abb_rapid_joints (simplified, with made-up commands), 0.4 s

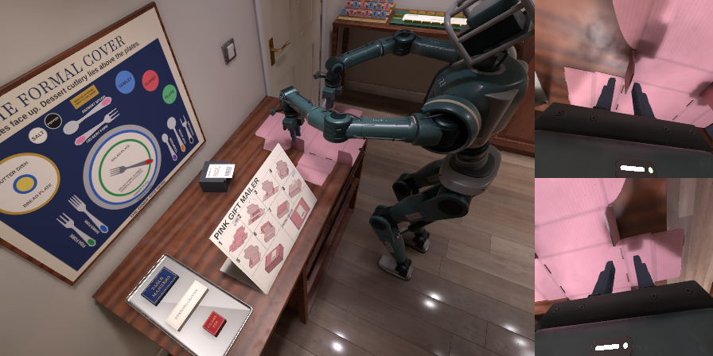R joints 92 1 -100 57 95 -81 46, 553 23 105, 5 0 -100, 18 -98 1, 34. L joints 92 34 -101 61 100 -87 36, 571 273 95, -11 -2 -99, 18 -98 0, 30. Torso joints 382. Base. Camera -29 1055 978, 48 -45 -76, -77 -63 -11
T_ROB_R: MoveAbsJ [92.5,0.6,-100.1,57.4,94.9,-81.3,46.3], v10, fine, tool0;
T_ROB_R: g_MoveTo 33.6;
T_ROB_L: MoveAbsJ [92.0,34.3,-101.5,60.6,100.2,-87.0,35.8], v10, fine, tool0;
T_ROB_L: g_MoveTo 30.0;
Set_torso [382.1];
Set_base [0.0,0.0,0.0];

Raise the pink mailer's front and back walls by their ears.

T_ROB_R: MoveAbsJ [97.1,11.6,-101.3,87.6,95.0,-80.1,65.0], v400, fine, tool0;
T_ROB_R: g_MoveTo 36.0;
T_ROB_L: MoveAbsJ [90.3,25.8,-100.6,42.5,103.4,-93.7,26.6], v200, fine, tool0;
T_ROB_L: g_MoveTo 36.0;
Set_torso [381.2];
